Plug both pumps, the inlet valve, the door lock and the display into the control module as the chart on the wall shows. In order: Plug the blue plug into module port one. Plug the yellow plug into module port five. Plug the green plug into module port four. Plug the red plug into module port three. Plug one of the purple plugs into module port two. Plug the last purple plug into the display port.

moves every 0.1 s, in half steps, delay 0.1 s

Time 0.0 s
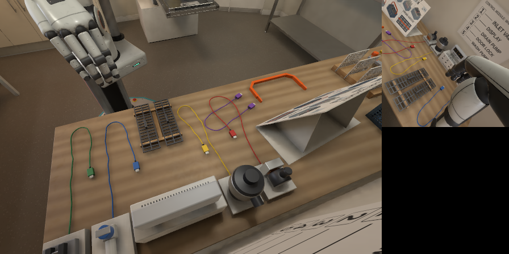C556 R431577362500600499572500430136t521485675i530648677m506649678r482650673l460647646e379508482

hold
B505498500
B517493500
B532487500
B542483500
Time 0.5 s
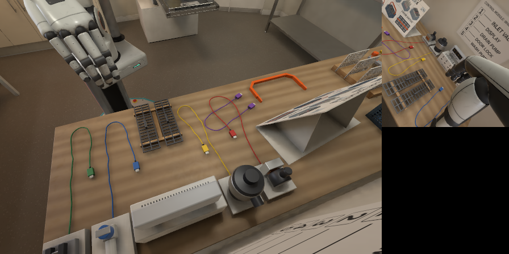C556 R432577358500600499572499430136t521484675i530648677m506649678r482650673l460647646e380508479

B543482501
B536485501
B523490500
hold
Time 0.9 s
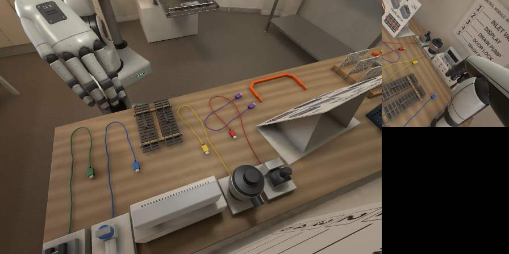C556 R440578340500600500572500430136t521484675i530648677m506649678r482650673l460647646e388508462

hold
hold
hold
hold
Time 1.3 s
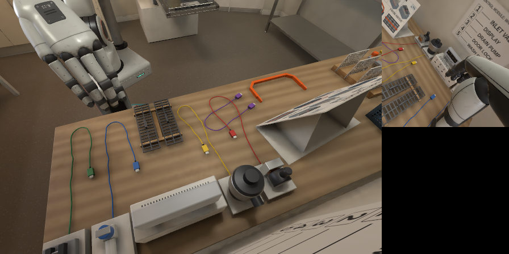C556 R440577340500600499572500430136t521484675i530648677m506649678r482650673l460647646e388508460

hold
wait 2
Ri498500500m500482499r500493501l500499500
Ri495500500m500444486r500461498l502479508
Ri493500499m502422452r502417467l507436502
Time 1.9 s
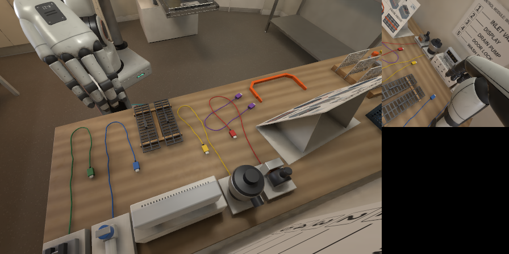C556 R440577340500600499572500430136t521485675i529649677m506635677r482643673l460645647e388508460

Ri494500499m503440433r503422431l510414467
Rm503475449r503459429l506439435
Rr501493460l502480443
Rm500499494r501500489l500500474
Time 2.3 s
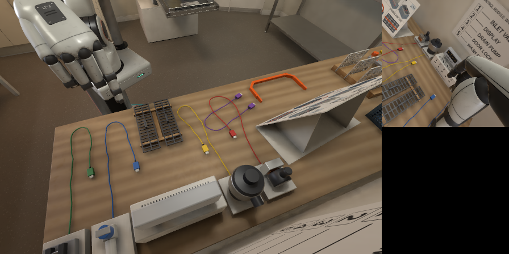C556 R440577340500600499572500430099t521484675i522648676m509562609r486557600l469553600e388508460

R500500500r500500497l501500497
Rm500500499l501500497
Rl501500497
hold
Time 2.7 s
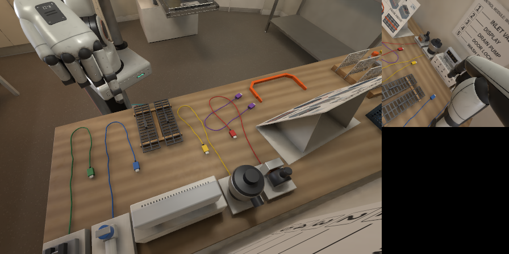C556 R440577340500600499572500430099t521484675i521648676m509562606r486557594l470554588e388508460

Rt500502501i500491502l500501499
R501506497500506500500t500507501i500485502
R501514493501514497500t500512501i500483501
R503528488503526496500t500513501i500487500
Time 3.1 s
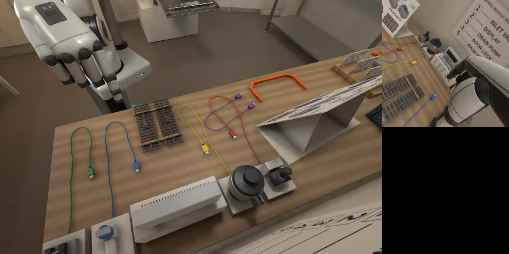C556 R440578340500600499571500429092t521486676i522639678m509562605r486557594l469556585e388508460

R504540480502538495500i500488500
R505548478502544495500i500487500
R505548478500546496500t500503498i500487500
R507548479500546496500t500509499i500488500
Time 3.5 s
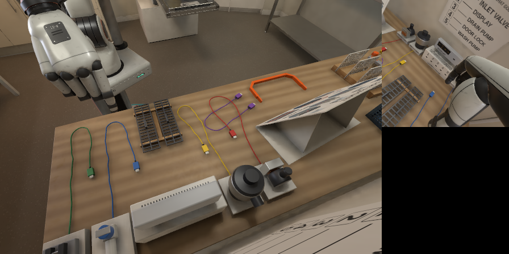C556 R441586336504600502550500414069t522500677i522620678m509562605r486557594l469556585e387508458

R507546479500544496500t500511500i500488500
R506546479500544496500t500513500i500488500
R506544479498542496500t500513500i500489500
R506544479498542496500t500511500i500496500
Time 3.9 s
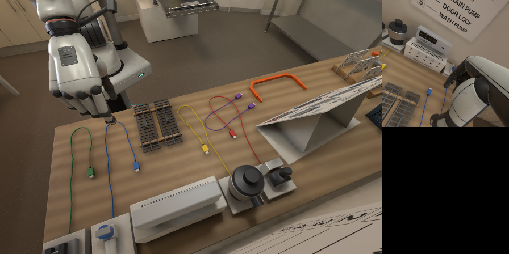C556 R443596331508600502519500402049t522512677i522604678m509562605r486557594l469556585e387507453

R506544481498542496500t500511500i500497500
R505546482498542496500t500511500
R506548479498546496500t500512500
R506552477496550495500t500503499i500495499
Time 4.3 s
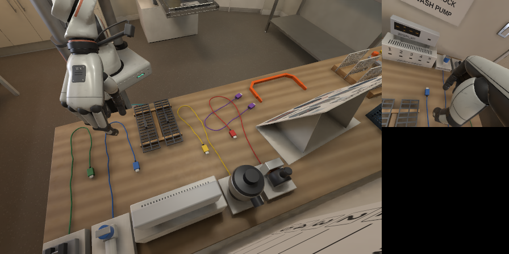C556 R445606327512599498487500401031t522527677i522599678m509562605r486557594l469556585e389505445

R506556475496552495500t500511498i501485497m500500497r500501497l501500497
R506556477496552495500t499503500i499500500m500500501r500501500l501500500
R508556476496554495500t500508499i500496499m500500499r500500499l501500499
R508558476496554495500t500498501i499508501m500500502r500500502l500500502
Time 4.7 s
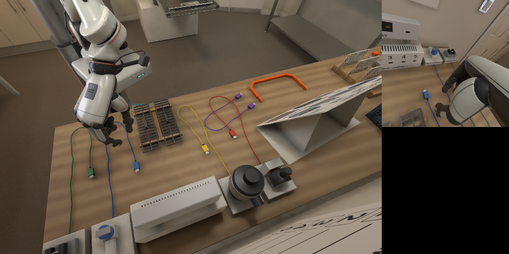C556 R447619320515598490446500416018t521537676i522592677m509562605r486558593l470556584e400505428

R507556479494552496500i499505501l500500501
R506552481494550496500r500500501
R507548483494546496500
R506538486496536497500
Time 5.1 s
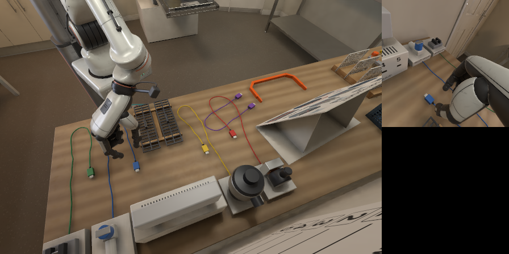C556 R448630316513597482421500439021t521536676i521597678m509562606r486557594l470556585e410508417

R504528489497526499500
R501518493497518499500
R499512498499510498500
R500504500
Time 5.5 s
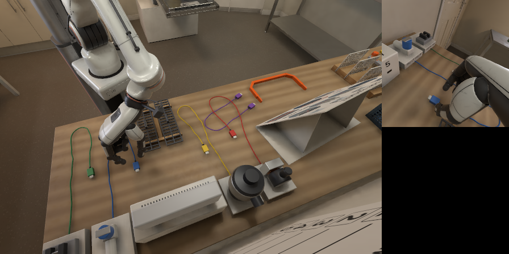C556 R449637313510597477409499458022t521536676i521597678m509562606r486557594l470556585e418513408

hold
R498498501500500500500
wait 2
R500502500
R502506499
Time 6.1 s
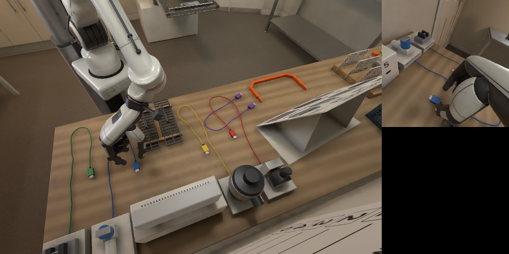C556 R449637312510597477409500460022t521536676i521597678m509562606r486557594l470556585e418513407

R502508499
R503508501
R503506501
R504506498500502500500
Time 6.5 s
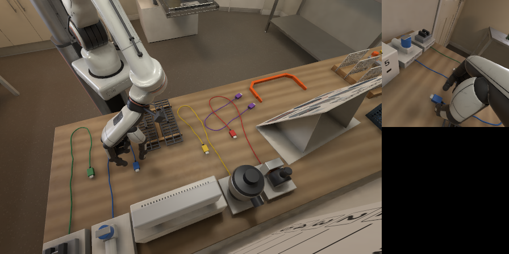C556 R450639312510597477409500460022t521536676i521597678m509562606r486557594l470556585e420514406

R504506498
R502508499
R500508500
R500508500
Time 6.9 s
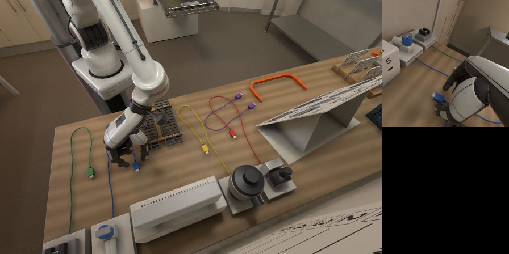C556 R451641312510597477408500460022t521536676i521597678m509562606r486557594l470556585e421515405

R498506501
R498506501
R498506501
R498504501
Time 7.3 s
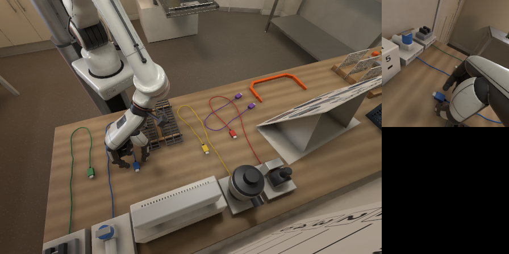C556 R451643312510597477408500460022t521536676i521597678m509562606r486557594l470556585e422516404

R498504501
hold
R498502501
R499502503
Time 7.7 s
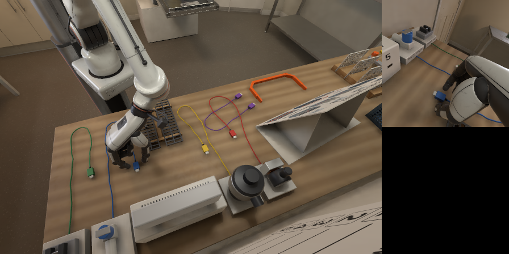C556 R451644311510597477408500460022t521536676i521597678m509562606r486557594l470556585e422516403

R499504503
R498504501
R498504501
R498502501
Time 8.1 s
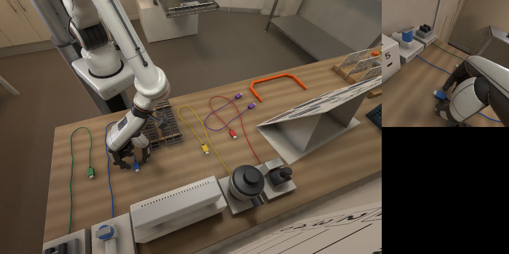C556 R451645312510597477408500460022t521536676i521597678m509562606r486557594l470556585e423516403

R498502501
R498504501
R498498501
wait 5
Rt500504500i500497500
Rt500505500i500495500
